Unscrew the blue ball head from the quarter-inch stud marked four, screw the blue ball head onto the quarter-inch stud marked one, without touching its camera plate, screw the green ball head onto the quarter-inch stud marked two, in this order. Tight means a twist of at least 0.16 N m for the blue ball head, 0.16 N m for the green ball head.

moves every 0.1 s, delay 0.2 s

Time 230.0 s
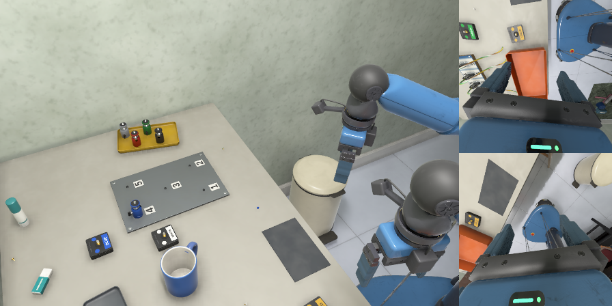C544 R571663409499600499535501594094e648628412 L573654333500600500599500516094e648619322

hold
B501497502
B505489508
B510478516
B514468523
B518460528
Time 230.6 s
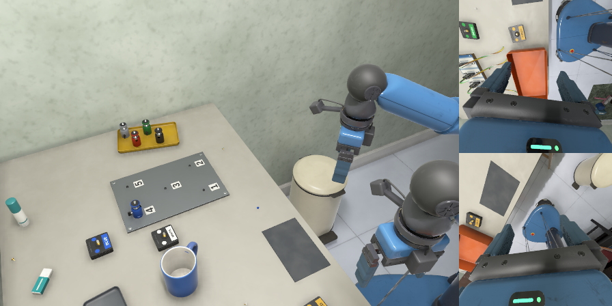C544 R567662409498600500532501595094e643628415 L571653333499600501598501519094e646619325

B522453534
B525447538
B526443541
B527443542
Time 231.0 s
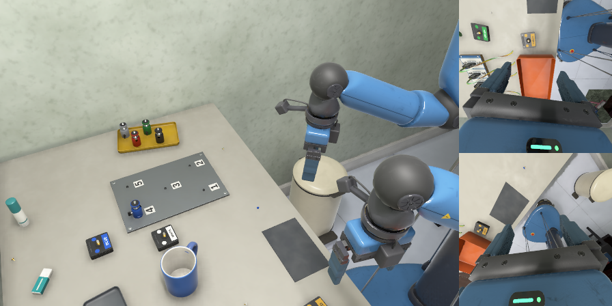C544 R545663411498600499522501597094e621628424 L556654336499600500596500528094e633619335

B527444542
B525446540
B523450537
B520456532
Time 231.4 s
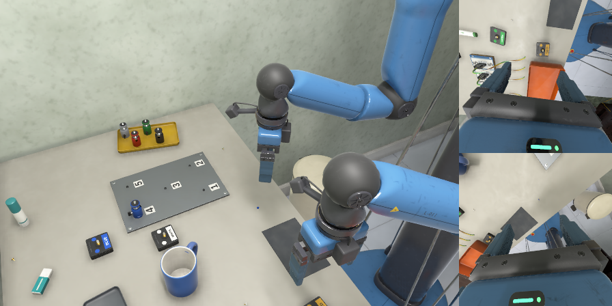C544 R518663410499600499510501600094e592628432 L539654336500600500591500540094e615619345

B516465526
B512474519
B507484512
hold
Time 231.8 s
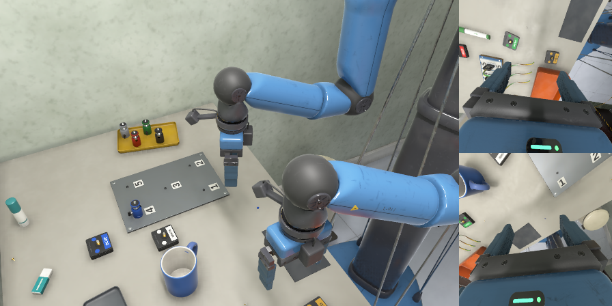C544 R501663407499600499501501600094e573628435 L528654336500600500588500548094e603619350

hold
hold
hold
hold
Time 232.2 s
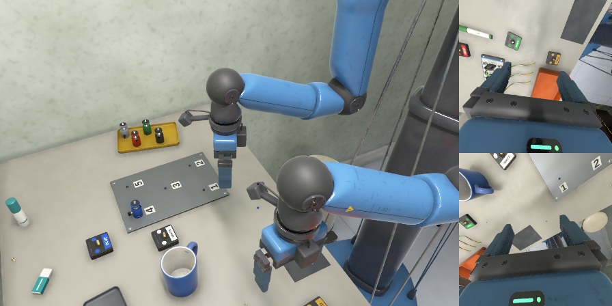C544 R501662406499600499500501600094e572628435 L528654335499600500587500549094e603619351

hold
hold
hold
hold
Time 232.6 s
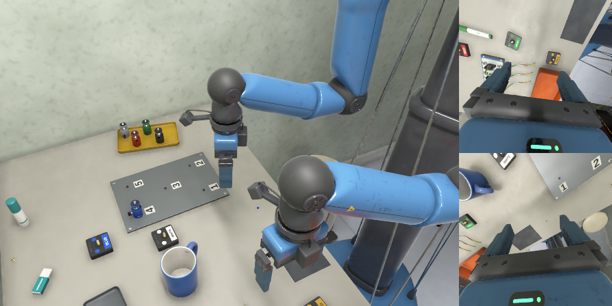C544 R500663406499600499501501600094e572628435 L527654335500600500587500549094e603619351

hold
R497500500499506502500
R493500500498514504500
R490500500496521506500
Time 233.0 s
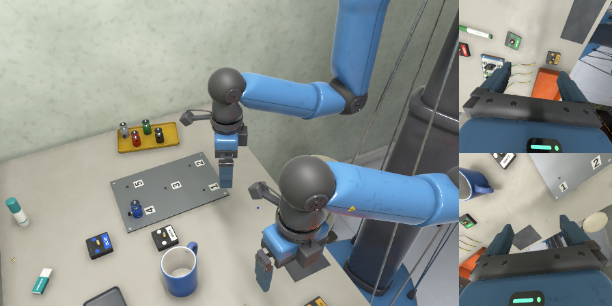C544 R500663406497600498504502600094e572628435 L528654335499600500587500549094e603619351

R487500500495527508500
R485499500493532508500
R484499499492535507500
R484499500492536505500
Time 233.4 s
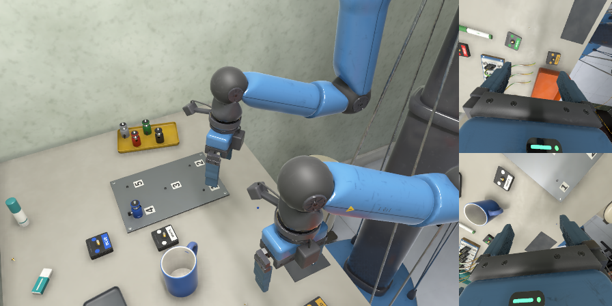C544 R494663406486599494542512590094e575628436 L528654335500600500587500549094e603619351

R483500500491536504500
R483500500489536504500
R483500500488536504500
R483499500488536504500
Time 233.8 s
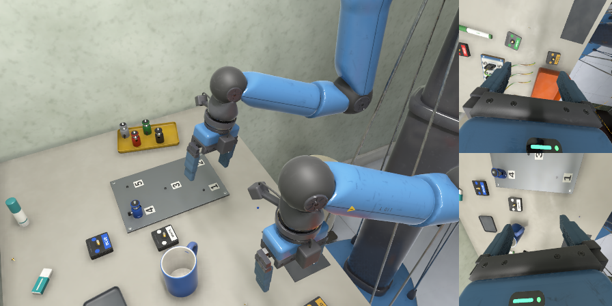C544 R487662406475596491582526551094e575628435 L528654335499600500587500549094e603619351

R483498500487536504500
R484499500486535504500
R484499500485534503500
R484499501484534501500
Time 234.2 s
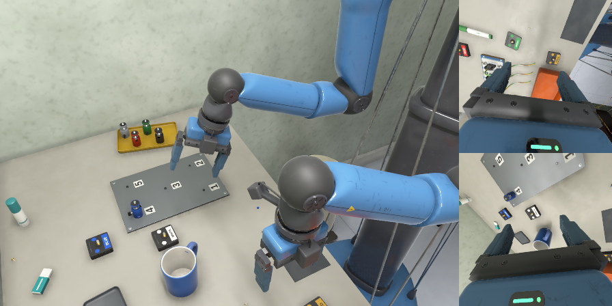C544 R479662406463592489593536495094e575628435 L528654335499600500587500549094e603619351

R484500501484535500500
R484500501484535498500
R484499500484535497500
R484499500484535496500
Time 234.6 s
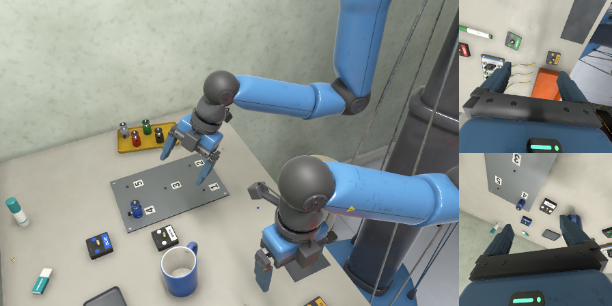C544 R472662407457590488575528440094e572628434 L528654335499600500587500549094e603619351

R484500501484534496500
R484500501484534496500
R484500501484535497500
R484500501484535497500
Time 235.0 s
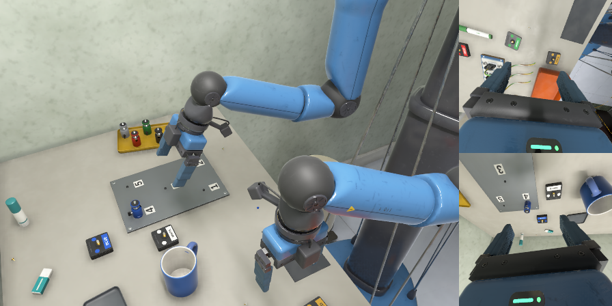C544 R464662407457589489534505406094e565629432 L528654335499600500587500549094e603619351

R485500501483535497500
R485499500483534496500
R484499500483534495500
R484500501484535494500
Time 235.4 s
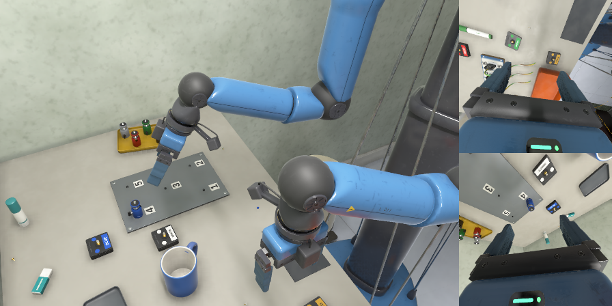C544 R457662407456589490481479404094e559629431 L528654335499600500587500549094e603619351

R486501501486535493500
R486500501487535491500
R486500501488535489500
R487501502489535488500
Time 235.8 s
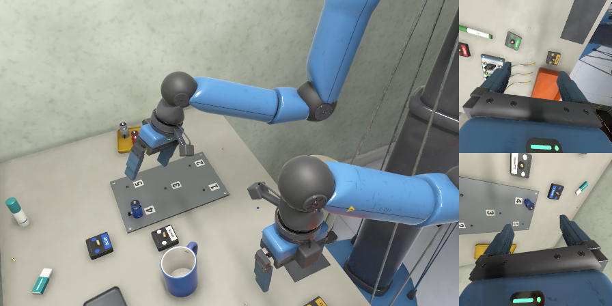C544 R451663407461592492432466435094e550628429 L528654335499600500587500549094e603619351

R488501501491535487500
R489500501493535486500
R489500501495534486500
R490500501497532486500
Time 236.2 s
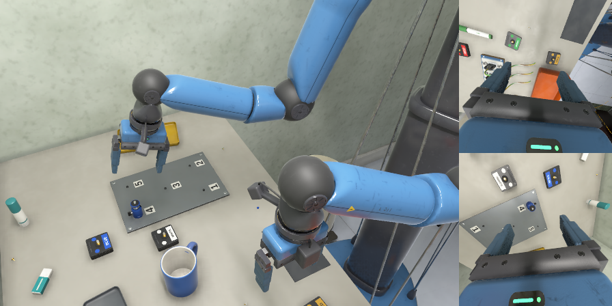C544 R445663408477597496404476485094e535624426 L528654335499600500587500549094e603619351

R491500501498530487500
R493499501500524490500
R495499501501518492500
R497499501500511495500
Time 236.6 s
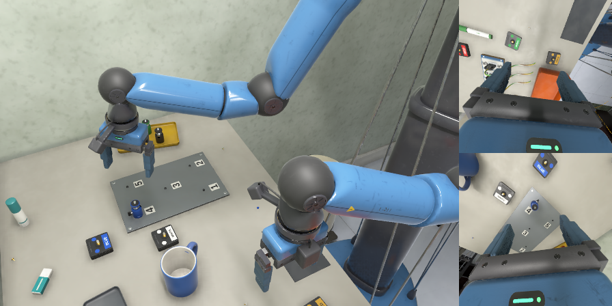C544 R441663409496600500406497533094e521619424 L528654335499600500587500549094e603619351

R499499501500505498500
R500500500
hold
R500500500500500500500
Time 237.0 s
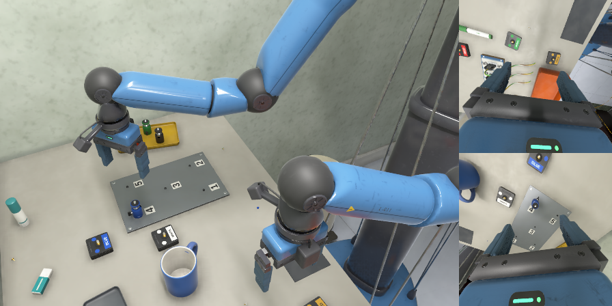C544 R440663409500600500408500540094e518617423 L528654335499600500587500549094e603619351

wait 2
R501504500e500504500 L500504500e500504500
R501511500e500512500 L500511500e500512500
R500518500e500519500 L501518500e500519500
R500523500e500521500 L500524500e501522500
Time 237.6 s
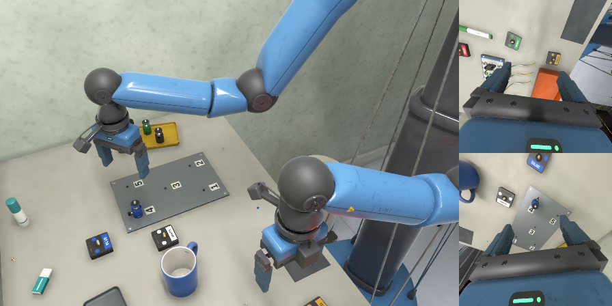C544 R440665409500600500408500540094e518619423 L528655335499600500587500549094e603622351

R500526500e501521500 L500526500e502521500
R500523500e501520500 L500523500e501520500
R500519500e500520500 L500519500e500520500
R500518500e500520500 L501518500e500520500
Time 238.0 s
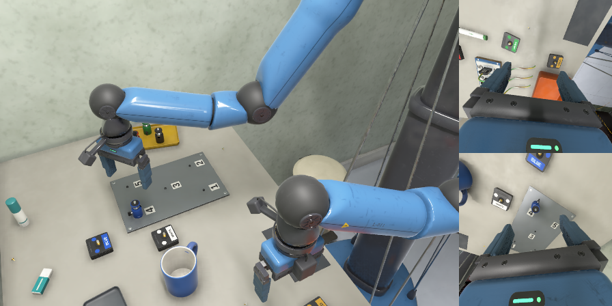C544 R440676409500600500408500540094e518629423 L528666335500600500587500549094e603631351

R500519500e500520500 L501519500e500520500
R500519500e500520500 L500519500e500520500
R500517500e500520500 L500517500e499520500
R500511500e499518500 L500511501e498517500
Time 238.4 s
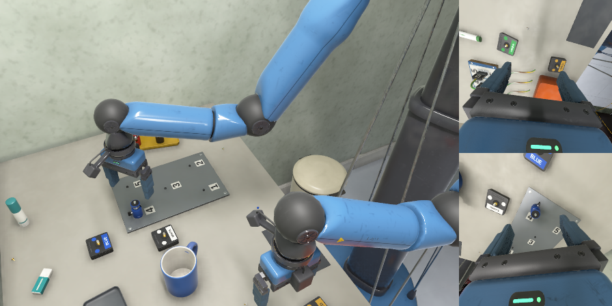C544 R440684409500600500408500540094e518637423 L528675335499600500587500549094e603640351

hold
L500500500
hold
hold
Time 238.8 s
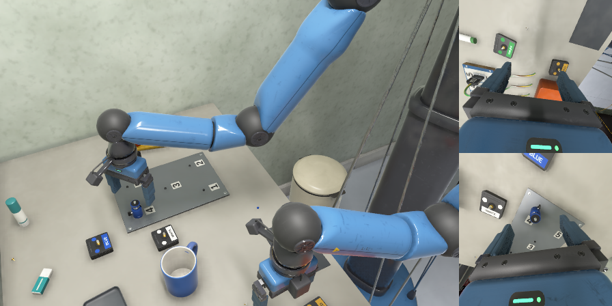C544 R440688409500600500408500540094e518642423 L528679335499600500587500549094e602644351

hold
R500506500500508500460
R500511499500517500460
R500517499500526500460
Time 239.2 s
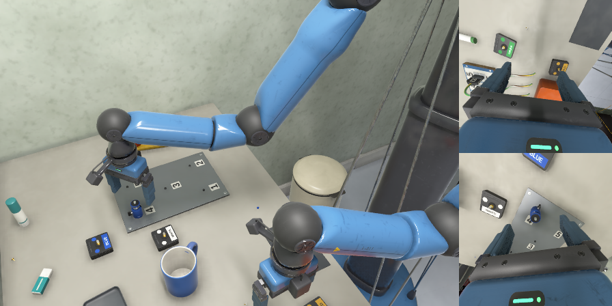C544 R440688409500600500409500541094e518642423 L528679335499600500587500549094e603644351

R500521499500533500500
R500524499500535500466
R500524499500533500500
R500520500500520500500
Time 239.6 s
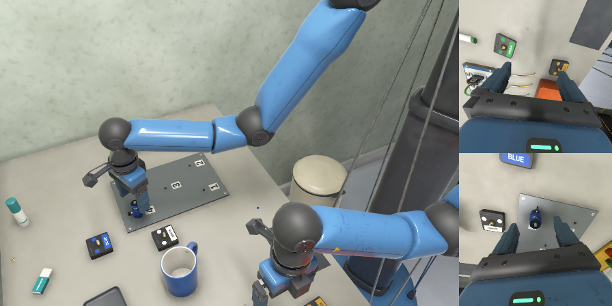C544 R440697408500600500435500576057e518642423 L528679335499600500587500549094e603644351

R500514500
R500508500500501501500
R500504500500500501460
R500502500500500500460
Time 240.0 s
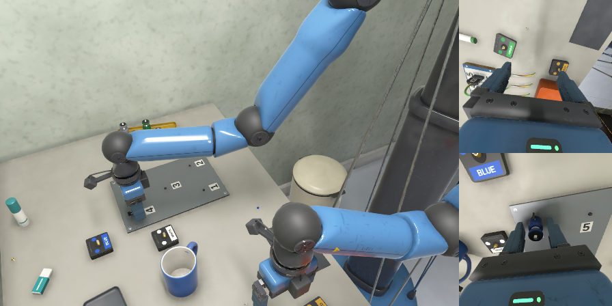C544 R440705408500600500456500590044e518642423 L528679335500600500587500549094e603644351

R500500500500500500470
R501500500
hold
hold
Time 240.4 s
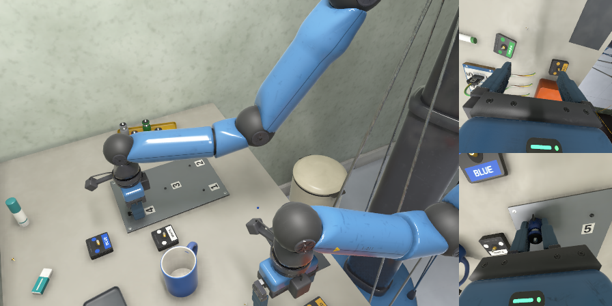C544 R440706408500600500455500590027e518642423 L528679335499600500587500549094e603644351

hold
R501500500500477500500
R500500500500454500500
R500500500500446500500
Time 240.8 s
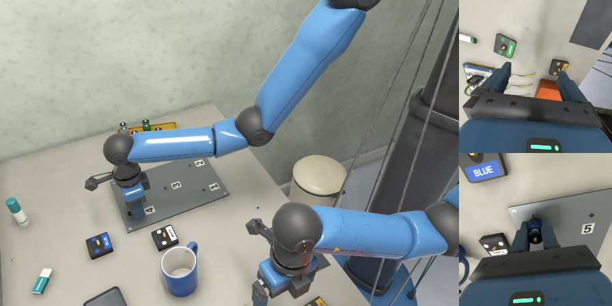C544 R440706408500600500444500583027e518642423 L528679335500600500587500549094e603644351

R501500500499445500500
R501500500499445500500
R501500500500446500500
R501500500500446499500
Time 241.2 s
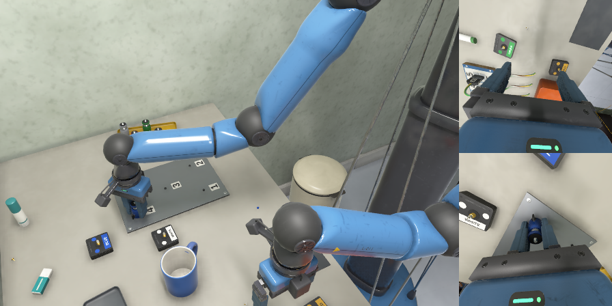C544 R440706408500600500401500514027e518642423 L528679335500600500587500549094e603644351

R501500500500446499500
R501500500500447500500
R501500500500447499500
R501500500500446499500
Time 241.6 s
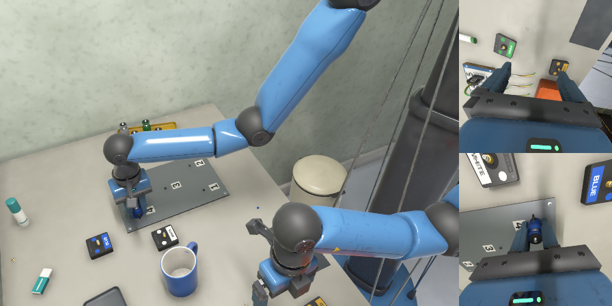C544 R440705408499600500423500437027e518642423 L528679335500600500587500549094e603644351

R501500500500446499500
R501500500500446499500
R501500500500446499500
R501500500500446499500
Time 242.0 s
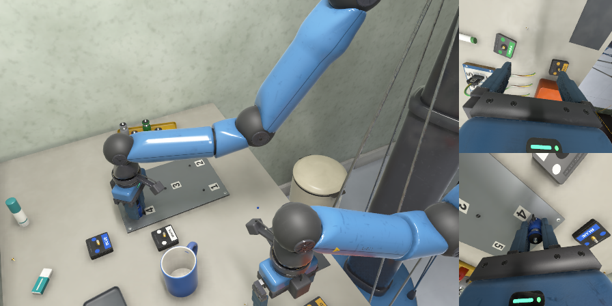C544 R440705408500600500494500400027e518642423 L528679335500600500587500549094e603644351

R501500500500447499500
R501500500500447499500
R501500500500446500500
R501500500500446500500
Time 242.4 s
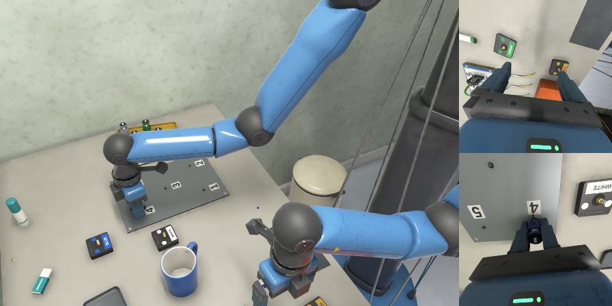C544 R440705408500600500570500428027e518642423 L528679335499600500587500549094e603644351

R501500500500446499500
R501500500500446500500
R501500500500446500500
R501500500500447500500
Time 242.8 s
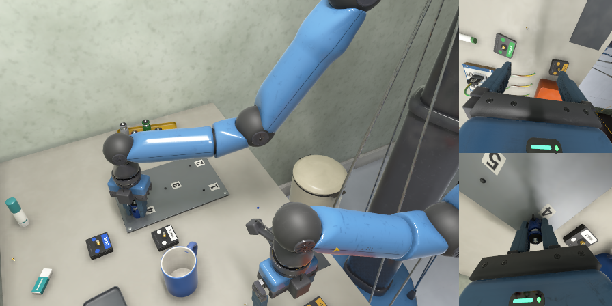C544 R440705408500600500600500503027e518642423 L528679335500600500587500549094e603644351

R501500500500447500500
R501500500500446500500
R501500500500446500500
R501500500500446500500
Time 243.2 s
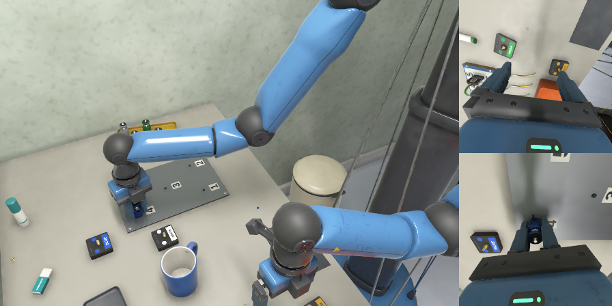C544 R440705408500600500566500575027e518642423 L528679335500600500587500549094e603644351

R501500500500450500531
R501500500500469500500
hold
hold
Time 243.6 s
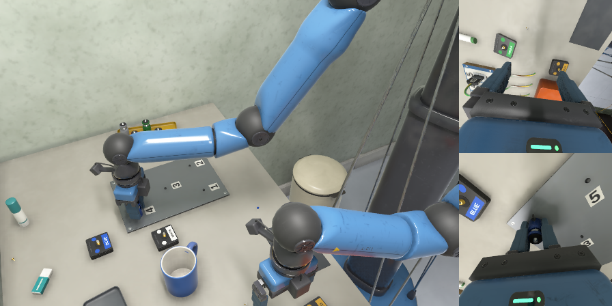C544 R440705408500600500504500600028e518642423 L528679335500600500587500549094e603644351

R499499500500500500500
hold
R499499500500504500500
R500500500500524500500
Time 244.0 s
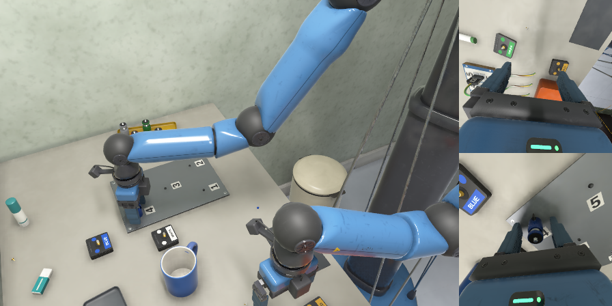C544 R440705408500600500502500600058e518642423 L528679335499600500587500549094e603644351

R500500500500544500500
R500500500500552500500
R500499500500554500500
R500499500500555500500
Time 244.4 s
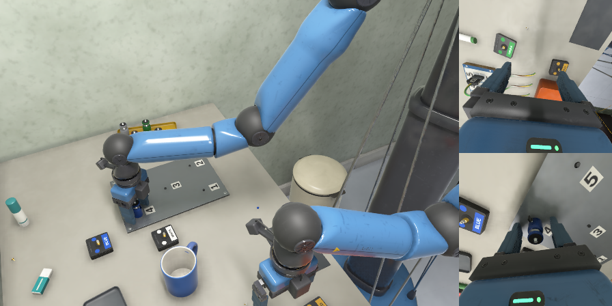C544 R440705408500600500555500584058e518642423 L528679335499600500587500549094e603644351

R500500500501555500500
R500500500501554500500
R500499500500554500500
R500500500500554500500
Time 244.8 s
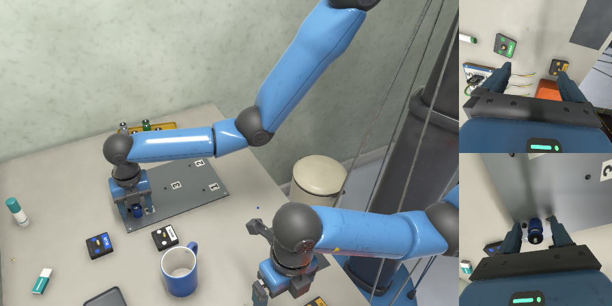C544 R440705408500600500599500515058e518642423 L528679335500600500587500549094e603644351

R500500500500554500500
R500499500500554500500
R501499501500555500500
R501500500500555500500
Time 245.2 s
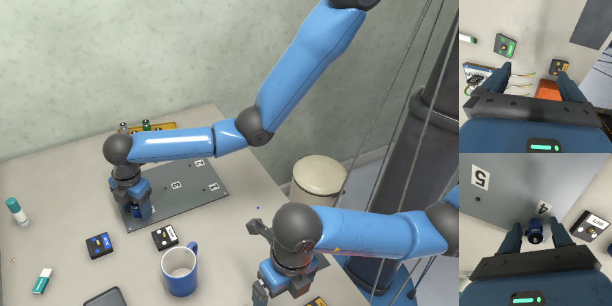C544 R440705408500600500577500437058e518642423 L528679335500600500587500549094e603644351

R500500500500554500500
R500500500500554500500
R500500500500554500500
R500500500500554500500
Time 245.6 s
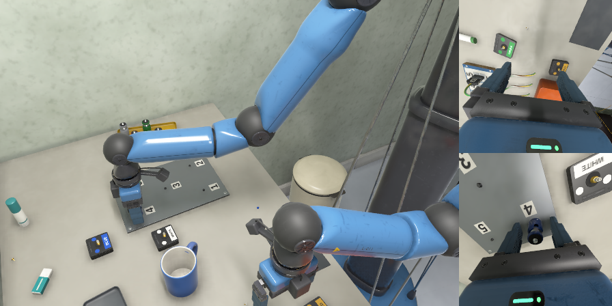C544 R440705408500600500494500400058e518642423 L528679335499600500587500549094e603644351

R500499500500554500500
R500499500500554500500
R500500500500555500500
R500500500500555500500
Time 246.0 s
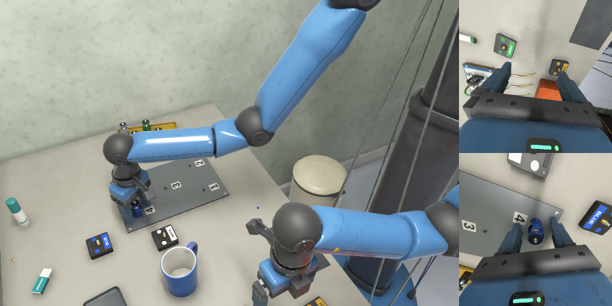C544 R440705408500600500429500430058e518642423 L528679335499600500587500549094e603644351

R501499500500554500500
R501499500500554500500
R500500500500555500500
R500500500500554500500
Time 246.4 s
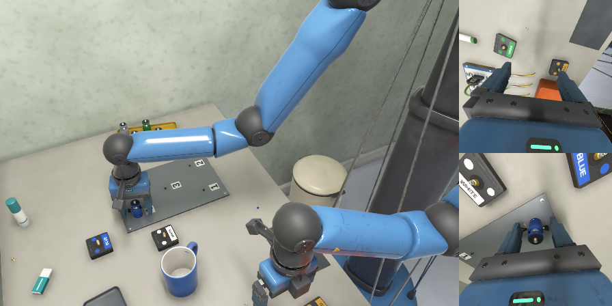C544 R440705408500600500400500506058e518642423 L528679335500600500587500549094e603644351

R500500500500554500500
R500500500500555500500
R500500500500551500500
R500499500500531500500
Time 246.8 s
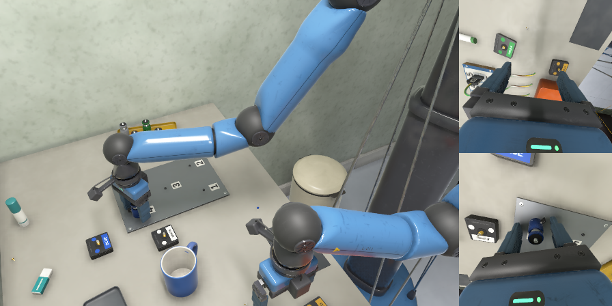C544 R440705408500600500438500578058e518642423 L528679335500600500587500549094e603644351

R500499501500510500500
hold
R501500500501500500460
R501500500501500500460
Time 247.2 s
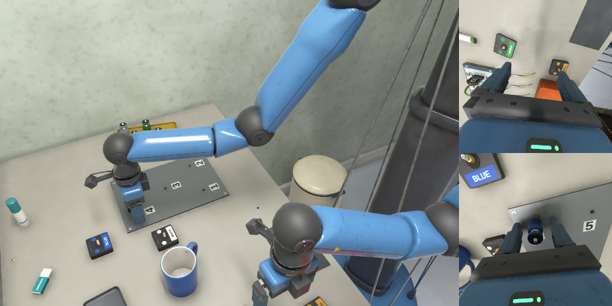C544 R440705408500600499462500592058e518642423 L528679335499600500587500549094e603644351

R500500500500500500460
hold
R500499500500500500460
R500499500500499500464
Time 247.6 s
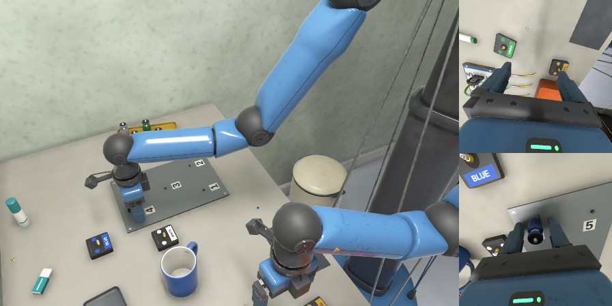C544 R440705408500600500462500593036e518642423 L528679335499600500587500549094e603644351

hold
R500499500500500500500
hold
hold
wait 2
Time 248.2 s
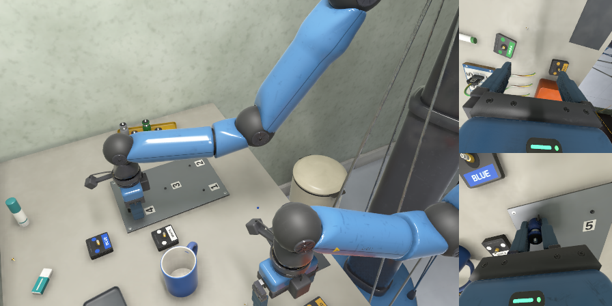C544 R440705408500600500462500592027e518642423 L528679335500600500587500549094e603644351

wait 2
R500498500500477500500
R500498500500454500500
R500498500499446500500
R500498500499446500500
R500498500500446500500
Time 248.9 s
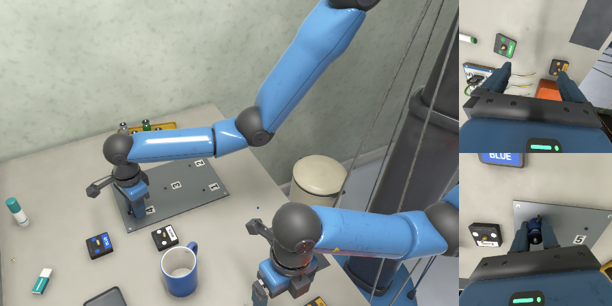C544 R440705408500600500418500558027e518642423 L528679335500600500587500549094e603644351

R500498500500445500500
R500498500499445500500
R500498500500446500500
R500498500500446499500
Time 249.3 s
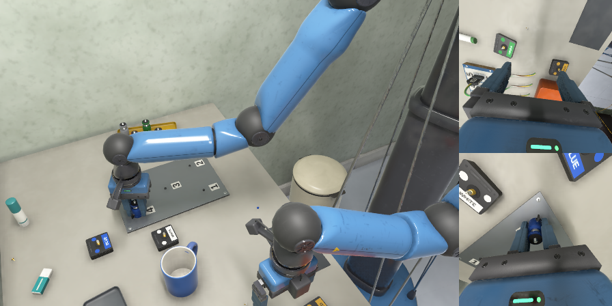C544 R440705408500600500402500478027e518642423 L528679335500600500587500549094e603644351

R500498500499445499500
R500498500500445499500
R500498500500446499500
R500498500500446499500
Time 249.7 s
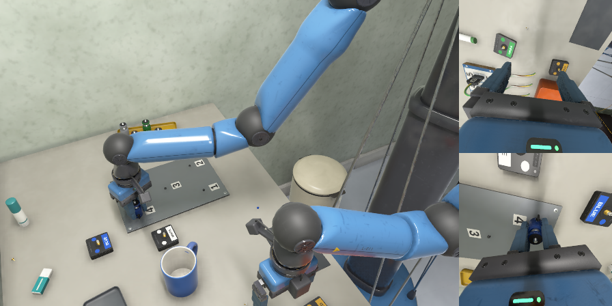C544 R440705408500600500451500413027e518642423 L528679335500600500587500549094e603644351

R500498500500446500500
R500498500500446500500
R500498500500445499500
R500498500500445500500
